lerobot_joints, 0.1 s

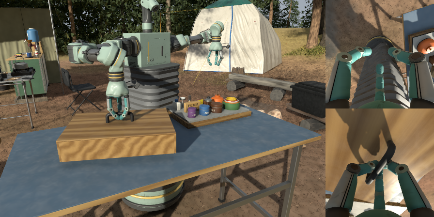R joints 90 74 -90 80 -125 109 -170, 456 -559 140, 0 0 -100, 79 -62 0, 0, tips 0 -9 145, 6 2 145, -4 1 145. L joints 128 83 -109 132 -118 126 -2, 304 383 243, 0 0 -100, 99 -14 0, 42, tips 0 29 147, 25 -14 147, -26 -15 147. Torso joints 356. Base. Camera 1194 -1056 462, -67 67 -32, 72 70 -2
{"right_j1.pos": 90.2, "right_j2.pos": 73.6, "right_j3.pos": -90.5, "right_j4.pos": 79.9, "right_j5.pos": -124.8, "right_j6.pos": 108.8, "right_j7.pos": -170.4, "right_grip.pos": 0, "right_thumb_x.pos": 0.0, "right_thumb_y.pos": -9.4, "right_thumb_z.pos": 145.1, "right_index_x.pos": 5.5, "right_index_y.pos": 1.5, "right_index_z.pos": 145.2, "right_middle_x.pos": -4.2, "right_middle_y.pos": 1.0, "right_middle_z.pos": 145.4, "left_j1.pos": 128.3, "left_j2.pos": 82.6, "left_j3.pos": -108.7, "left_j4.pos": 132.1, "left_j5.pos": -117.6, "left_j6.pos": 125.8, "left_j7.pos": -2.4, "left_grip.pos": 30, "left_thumb_x.pos": 0.0, "left_thumb_y.pos": 29.2, "left_thumb_z.pos": 146.9, "left_index_x.pos": 25.0, "left_index_y.pos": -14.4, "left_index_z.pos": 146.5, "left_middle_x.pos": -25.7, "left_middle_y.pos": -14.7, "left_middle_z.pos": 147.1, "t1.pos": 355.5, "forward.pos": 0.0, "left.pos": 0.0, "turn_left.pos": 0.0}

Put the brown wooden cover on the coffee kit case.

{"right_j1.pos": 94.1, "right_j2.pos": 73.5, "right_j3.pos": -91.3, "right_j4.pos": 79.9, "right_j5.pos": -126.5, "right_j6.pos": 113.2, "right_j7.pos": -172.5, "right_grip.pos": 20, "right_thumb_x.pos": 0.0, "right_thumb_y.pos": 12.4, "right_thumb_z.pos": 131.0, "right_index_x.pos": -22.3, "right_index_y.pos": -12.7, "right_index_z.pos": 120.4, "right_middle_x.pos": 25.0, "right_middle_y.pos": -14.7, "right_middle_z.pos": 119.3, "left_j1.pos": 128.4, "left_j2.pos": 82.8, "left_j3.pos": -108.8, "left_j4.pos": 132.1, "left_j5.pos": -117.6, "left_j6.pos": 125.9, "left_j7.pos": -2.5, "left_grip.pos": 30, "left_thumb_x.pos": 0.0, "left_thumb_y.pos": 29.3, "left_thumb_z.pos": 146.9, "left_index_x.pos": 24.7, "left_index_y.pos": -14.5, "left_index_z.pos": 146.4, "left_middle_x.pos": -25.6, "left_middle_y.pos": -14.8, "left_middle_z.pos": 147.1, "t1.pos": 355.6, "forward.pos": 0.0, "left.pos": 0.0, "turn_left.pos": 0.0}
